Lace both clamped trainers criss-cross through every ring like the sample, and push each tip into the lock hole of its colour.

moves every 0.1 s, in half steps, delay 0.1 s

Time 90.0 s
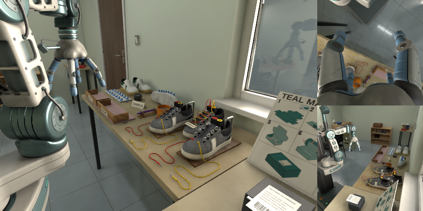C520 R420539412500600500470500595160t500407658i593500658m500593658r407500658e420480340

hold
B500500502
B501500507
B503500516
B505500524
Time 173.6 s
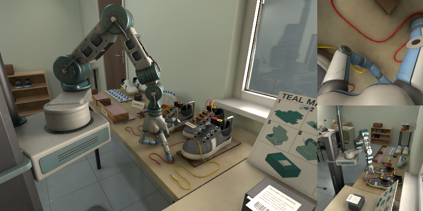C520 R492614423500600499412500453000t500493628i623500638m500508628r372500635e460484427

hold
Ri503500498
R502502499t500493500i498500502m500505500r506500506
Rt500489499i496500504m500510499r507500507
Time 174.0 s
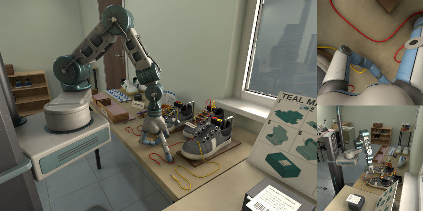C520 R492614423500600499412500453000t500493628i627500635m500508628r370500632e460484427

Rt500488499m500511500
Rt500495500i495500505m500506500r508500507
Rt500500501i496500504m500501500r508500508
R499494498t500502501i495500505r508500508
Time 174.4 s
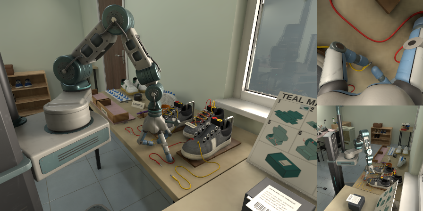C520 R492614423500600500412500453017t500482627i626500636m500518627r373500635e461484427

R499484498i494500505
R498466501r507500506
R494452505500498500500i499500500r503500502
R480450520500490500500i503500498r497500498
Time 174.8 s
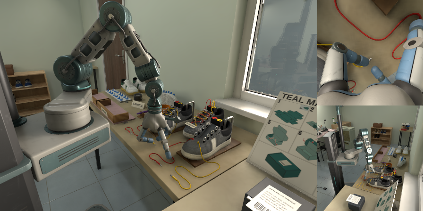C520 R492609423500600500412500453014t500484628i621500641m500517627r380500642e458482427

R461458535500482500500r495500496e439472517
R441472555500472500500
R424482569500464500500
R417490578501462502500
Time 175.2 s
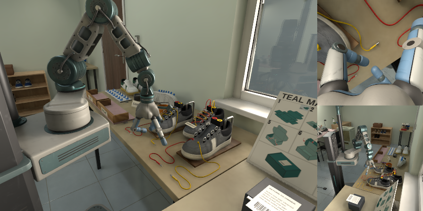C520 R482601432501600500420500440014t500484628i624500638m500517627r376500638e446475431

R416492581501462502500
R420492575498462501500
R426494567498466501500
R446496551501476502500
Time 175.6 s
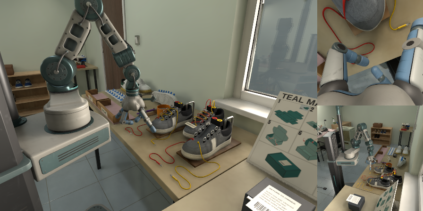C520 R465599448500600499441500420014t500484628i624500638m500517627r376500638e432471438

R469496531501484502500
R486498514
hold
hold
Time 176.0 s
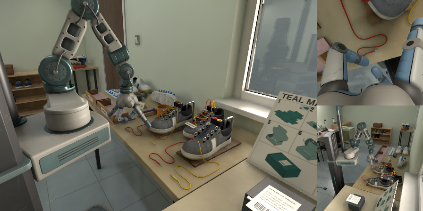C520 R458599454500600499449499414014t500484628i624500638m500517627r376500638e426470440

hold
hold
R500500500i502500498r498500498
hold
hold
Ri502500498r498500498
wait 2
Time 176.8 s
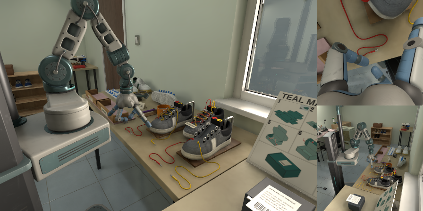C520 R458599454500600500449500414014t500484628i626500636m500517627r373500636e427470440

Ri502500498r498500498
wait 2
R500518500500496500500i502500498r498500498e507512502
R500536500500494500500
R498556501500492500500
R500566500502490499500i502500498r498500498
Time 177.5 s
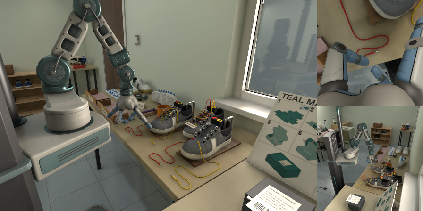C520 R458602454499600500451499413014t500484628i629500633m500517627r371500633e429473441

R500560500
R500542500502496499500
R500526500i501500499
R500516500
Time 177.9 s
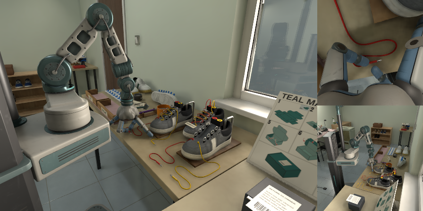C520 R458614454500600500455500411014t500484628i630500632m500517627r370500632e438481445

R500510500
R500508500500500503500m500500501
Ri499500501
hold
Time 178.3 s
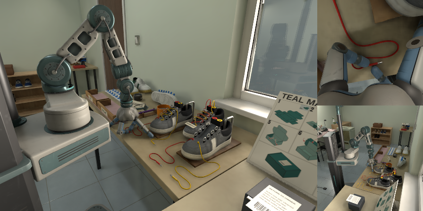C520 R458616455501600500455500411012t500485626i632500630m500516626r369500631e439482446

Rm500501502
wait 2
Rt500504502i492500508m500497502r507500507
hold
Rt500504502m500496502r506500506
Rt500504501m500496501
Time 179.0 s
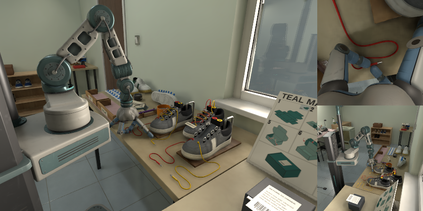C520 R459616454502600499455500411005t500489626i630500631m500513626r371500633e439482446

Rt500504501m500496501
Rt500504501m500496501
Rt500499500i494500506m500500499
Rt500501499i493500507m500497498r506500506
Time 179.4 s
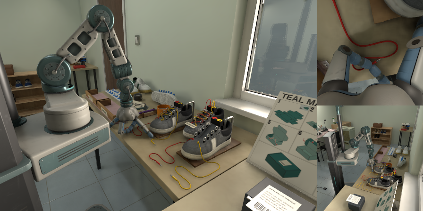C520 R459616454502600499456500410000t500493627i630500632m500509627r371500633e438482446

R498506501i492500508r507500507
R498498501i492500508
R498484501r506500506
R498464501t500502499i493500507r506500506
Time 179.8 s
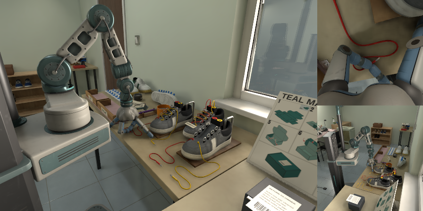C520 R458615454501600499456500410000t500492627i629500633m500509626r374500636e438481446

R507444499501504502500i494500506m500497498r506500506
R517430496504510499500t500502498i493500506m500496497r507500506
R542424494509520495500t500503498i493500506
R570426491512532493500t500503497i493500505m500495496r504500503
